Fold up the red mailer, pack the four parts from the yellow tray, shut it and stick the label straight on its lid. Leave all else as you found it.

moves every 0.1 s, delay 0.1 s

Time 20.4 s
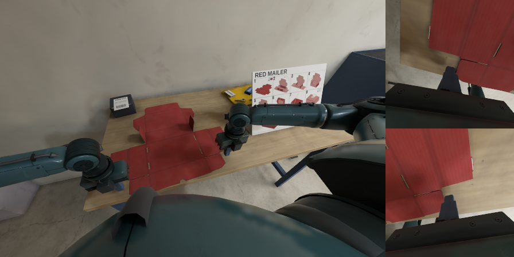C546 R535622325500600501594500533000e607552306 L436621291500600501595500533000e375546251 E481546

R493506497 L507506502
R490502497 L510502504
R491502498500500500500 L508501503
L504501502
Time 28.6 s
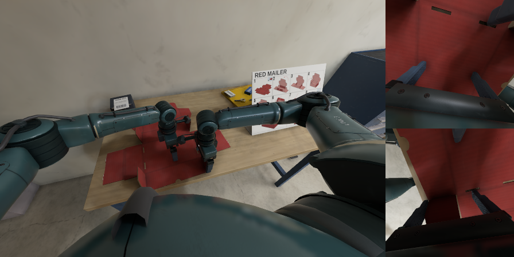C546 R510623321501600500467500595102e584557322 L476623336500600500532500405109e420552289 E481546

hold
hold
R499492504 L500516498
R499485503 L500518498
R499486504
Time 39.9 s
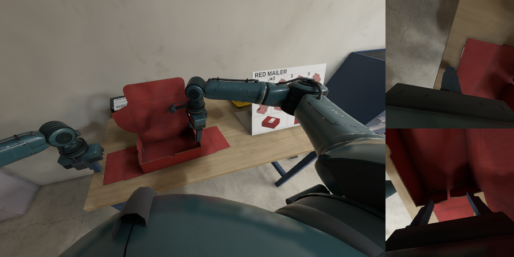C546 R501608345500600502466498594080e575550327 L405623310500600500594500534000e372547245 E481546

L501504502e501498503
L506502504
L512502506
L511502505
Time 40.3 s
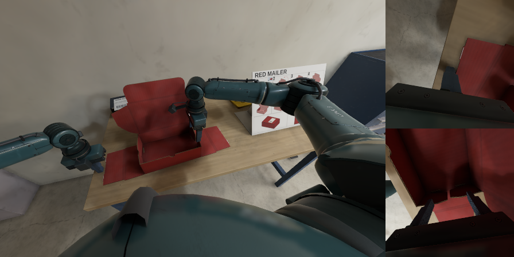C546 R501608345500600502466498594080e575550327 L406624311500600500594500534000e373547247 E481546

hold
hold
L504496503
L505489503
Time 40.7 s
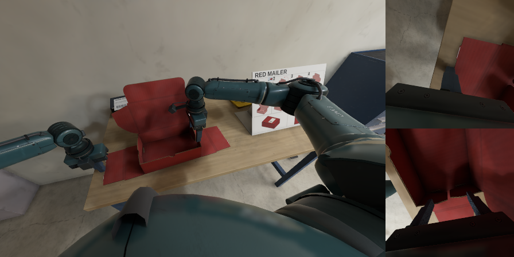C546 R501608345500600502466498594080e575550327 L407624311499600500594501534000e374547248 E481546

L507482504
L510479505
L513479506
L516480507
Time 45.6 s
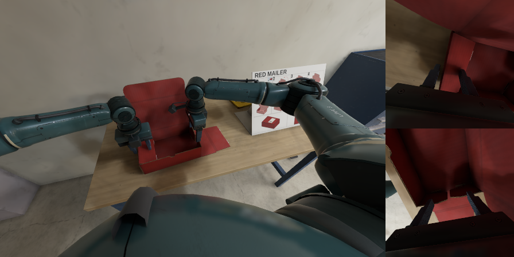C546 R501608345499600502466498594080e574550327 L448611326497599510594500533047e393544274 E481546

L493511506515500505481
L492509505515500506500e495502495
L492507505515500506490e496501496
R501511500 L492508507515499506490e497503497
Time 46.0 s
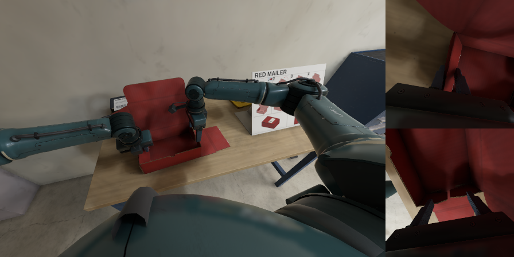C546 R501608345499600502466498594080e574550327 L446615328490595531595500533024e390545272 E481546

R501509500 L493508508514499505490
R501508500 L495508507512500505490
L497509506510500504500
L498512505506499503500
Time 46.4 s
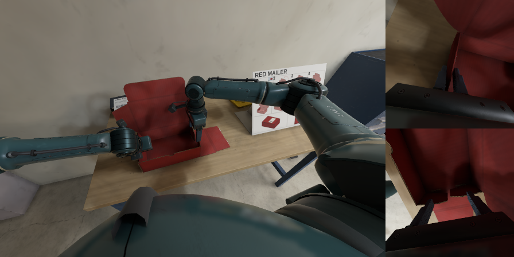C546 R501607345500600502467498594081e574550327 L444615330483584551595500532015e389547270 E481546

L498515504
L499518503500499501500
L499519502499499501492
L500519501
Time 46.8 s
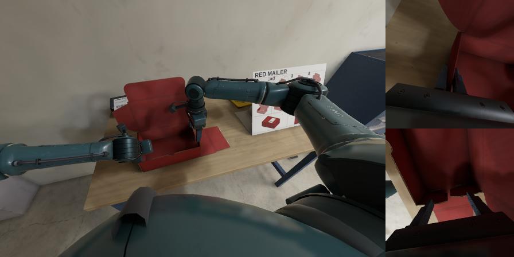C546 R501607345500600502467498594081e574550327 L444618330482582555595499533013e389549270 E481546

L501521501499499501497
L501523501
L501524501
hold
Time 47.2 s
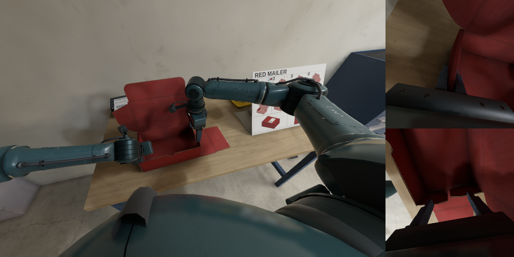C546 R501608345500600502467498594081e574550327 L444619331482582554595499533012e389550270 E481546

L501521502501500501505
hold
hold
L501522503
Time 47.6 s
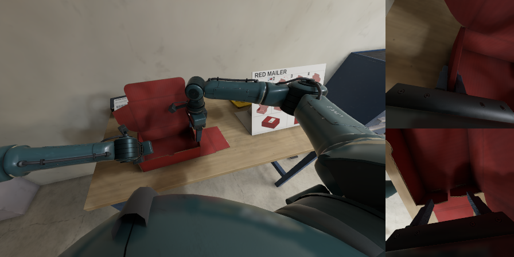C546 R501608345500600502466498594081e574550327 L444620330482583552594499533011e389550271 E481546

L501524503
hold
hold
R500505500500500500500 L500512502e504503503
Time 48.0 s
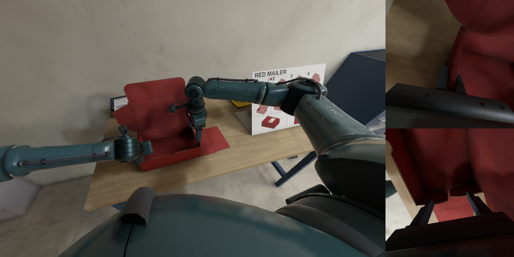C546 R501608346500600502466498594081e574550327 L444620331483584552594499533011e389551271 E481546

R500502501 L499502502
R500502500500499500500 L499494502
L500490502
R501503500500500500500 L499493502502499502500
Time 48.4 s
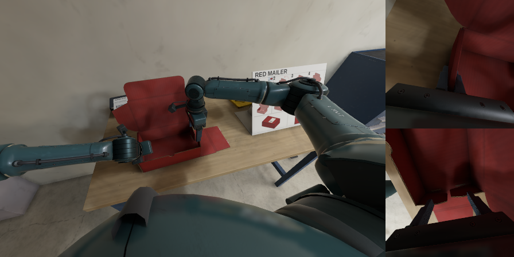C546 R501607345499600502466498594081e575549326 L444619329482583553595500532010e389549269 E481546

hold
R500503500 L499502501
L500506501
L500510501
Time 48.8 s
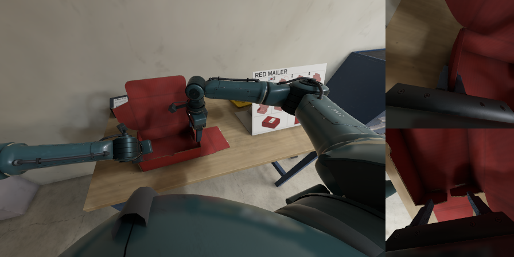C546 R501607345499600503466497594082e575550326 L444618330481583553595500533010e389548270 E481546

L500512501
L499514500
L499518500
L499520500
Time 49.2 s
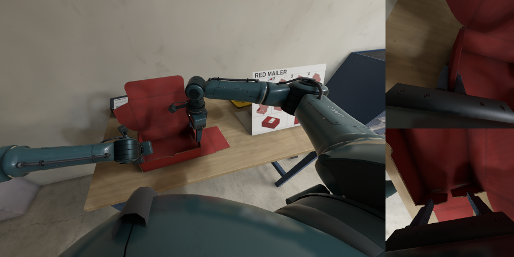C546 R501607345499600503466497594081e575550327 L444620330482582554594499533010e389550270 E481546

L499521500
hold
hold
hold
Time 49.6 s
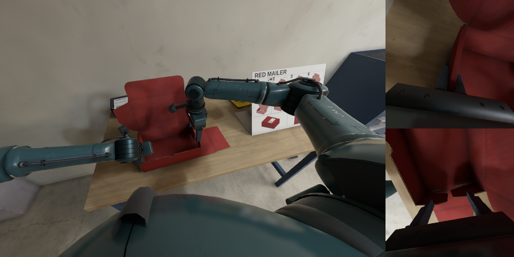C546 R501607345499600503466497594081e575550327 L444621330482583552594499533010e389551270 E481546

R500501501 L499518501
R500490501 L499512501
R501477501500502500460 L499506500e502501502
R509476503500512500460 L499505500
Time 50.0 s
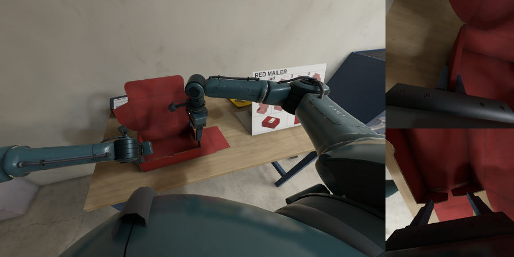C546 R501602344499600502467498594078e575548326 L444620330482583552594499533010e389550270 E481546

R519484504499523500460
R526495505499530500460
R527502506499531500460e523496491
R527507505499531500460
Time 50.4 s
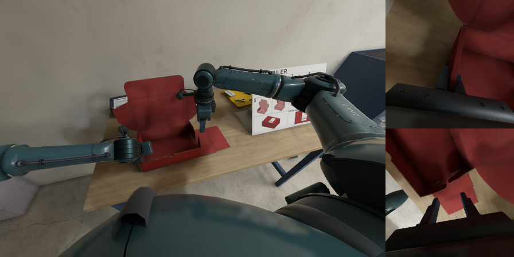C546 R510598346500600502500498600047e581546325 L444620330482583553594499533010e390549270 E481546

R527507506500532500460
R527509507500532500467
R528510508499531500500
R529513510499531500500
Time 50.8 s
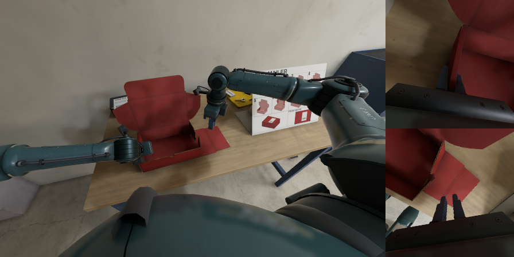C546 R521602349500600501545499589011e590546320 L444620330482583553594499533010e390549270 E481546

R530515512500531500500
R530518513500531500500
R530520514500532500500
R530525514500530500500
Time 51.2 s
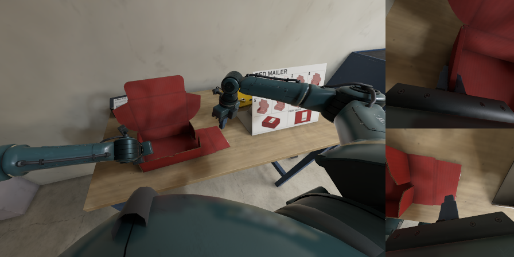C546 R533608354500600500580500560000e597548315 L444620330482583553594500533010e390549270 E481546

R527529513500527500500
R517530509500517500500e504504496
R506528504
R500523501
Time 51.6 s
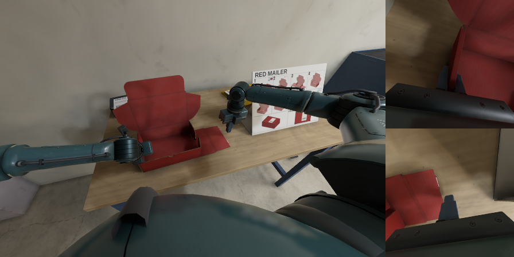C546 R543620358500600500595500531000e601551312 L444620330482583553594500533010e389549270 E481546

R499517500
R500509500
R499503500
R493503498
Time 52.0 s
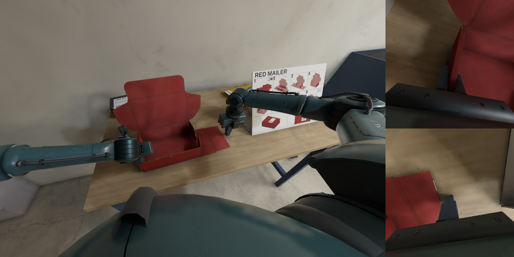C546 R543625358500600501595500531000e600553313 L444620330482583553594500533010e390550270 E481546

R487503496
R487503496500500500500
hold
hold
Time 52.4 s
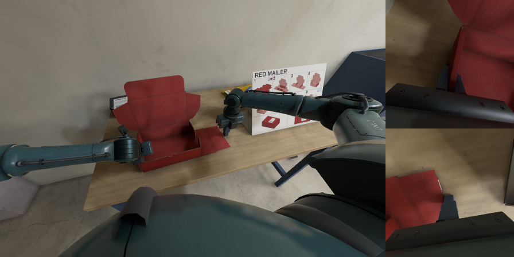C546 R540625358501600501595499531000e598553314 L444620330482583553594500533010e389549270 E481546

hold
R495503498
R493503498
hold
hold
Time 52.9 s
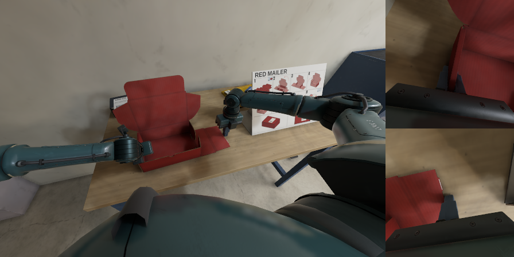C546 R539625357501600501595499531000e598553314 L444620330482583553594500533010e389550270 E481546

hold
R494503498
R493503498
hold
hold
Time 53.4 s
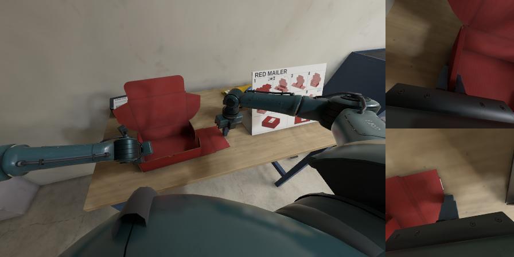C546 R539625357501600501595498531000e598553314 L443620330482583553594500533010e389550270 E481546

R494497498
R494490498
R492483497
R490479496
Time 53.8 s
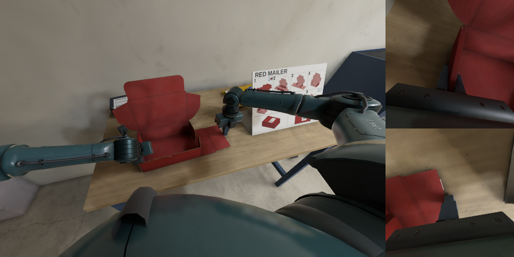C546 R539622357502600501595498531000e598553314 L444620330482583553594500533010e389549270 E481546

R486478495
R483479494
R480483493 L500506500
R477488492
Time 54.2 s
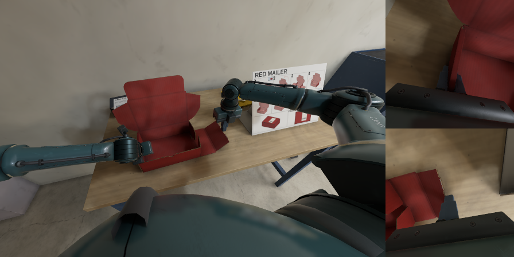C546 R535613356502600501595498530000e597551315 L443620330482583553594500533010e389549270 E481546

R473493491499499502500
R469498490
R470502491
R474505492e484502509
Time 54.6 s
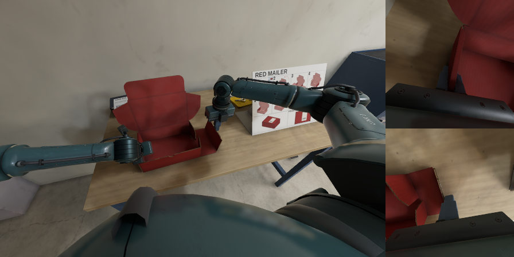C546 R525610352500600501595499531000e593550318 L444620330482583553594500533010e389549270 E481546

R485513495e490503505
R496520499
R505525502
R509526503
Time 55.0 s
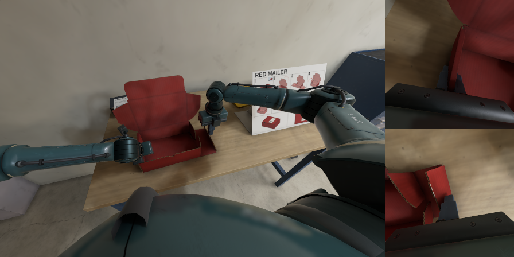C546 R520616351500600501595500531000e588552320 L444620330482583553594500533010e390550270 E481546

R508522503
R504516501
R498510499
R494505499
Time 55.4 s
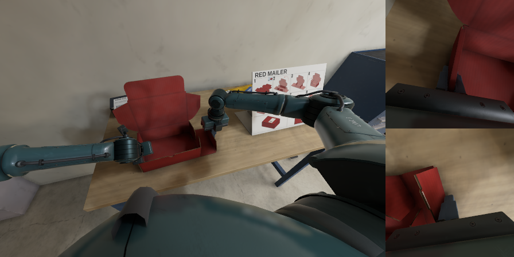C546 R523623352500600501595500531000e589555319 L444620330482583553594500533010e389550270 E481546

R493502499
hold
hold
hold
R494494498
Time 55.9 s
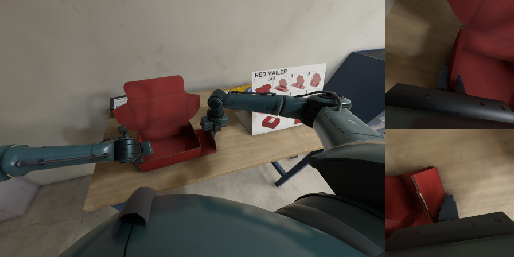C546 R522623352501600501595499531000e588556319 L443620330482583553594500533010e389550270 E481546

R492486498
R490480497
R487479496
R484480495
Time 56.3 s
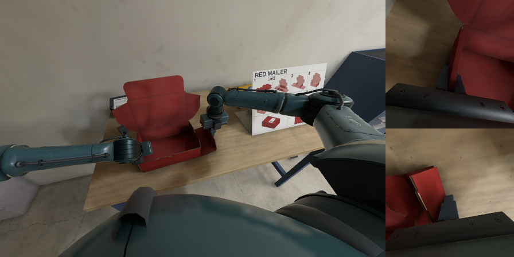C546 R521619351501600501595498531000e588554320 L443620329482583553594500533010e389549270 E481546

R482481494
R481484494
R481486493
R481488493e489494506
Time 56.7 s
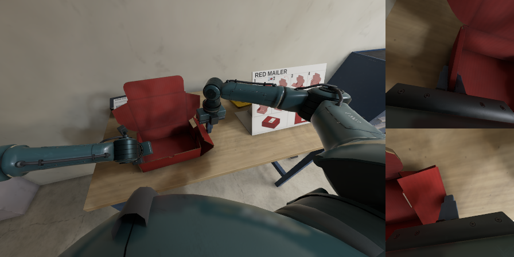C546 R516610350501600501595498531000e586552322 L443620330482583553594500533010e389550270 E481546

R481489493
R481490493
R483491494499500501512
R487492496
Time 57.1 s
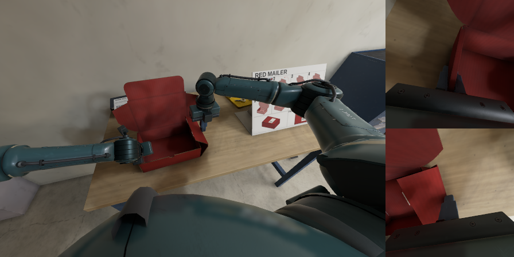C546 R509605347500600501595499531000e581550324 L443620330482583553594500533010e390550270 E481546

R492493498500500500525
R493496499
R491500498500500500521
R491503498
